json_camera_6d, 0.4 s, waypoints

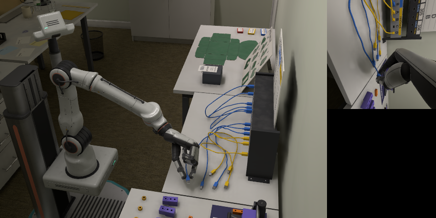R 98 269 1543, 6 97 -23, 100 -5 4, 0, tips 21 53 176, 22 82 178, 9 64 89, -14 60 80, -31 59 72. Base. Camera 1144, -3 -83 -55
{"arm": {"position": [0.098, 0.269, 1.543], "rotation": [-0.027, 0.231, 0.973, 0.998, -0.052, 0.040], "gripper": 0.000, "thumb": [0.021, 0.053, 0.176], "index": [0.022, 0.082, 0.178], "middle": [0.009, 0.064, 0.089], "ring": [-0.014, 0.060, 0.080], "little": [-0.031, 0.059, 0.072]}, "base": [0.000, 0.000, 0.000]}

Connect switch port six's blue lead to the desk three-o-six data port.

{"arm": {"position": [0.085, 0.242, 1.553], "rotation": [-0.151, 0.198, 0.969, 0.972, -0.147, 0.181], "gripper": 0.000, "thumb": [0.023, 0.073, 0.169], "index": [0.025, 0.063, 0.171], "middle": [0.009, 0.065, 0.089], "ring": [-0.014, 0.062, 0.079], "little": [-0.030, 0.059, 0.073]}, "base": [0.000, 0.000, 0.000]}
